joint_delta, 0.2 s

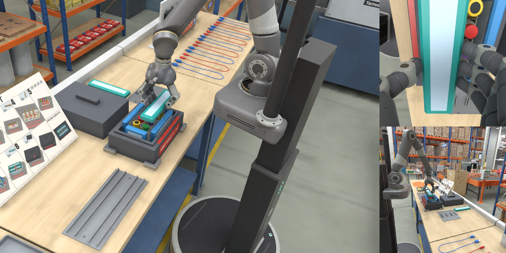R joints -4 15 33 135 -27 37 29, 369 210 192, 3 0 -100, 98 22 3, 50, tips 0 -41 176, 30 33 178, 0 33 178, -30 33 178. Torso joints 905. Base. Camera -308 1117 965, 39 -69 -61, -81 -57 12

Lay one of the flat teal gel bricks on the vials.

R467531486492478476549485t500520495i500489497m500489498r500490498 B500500500
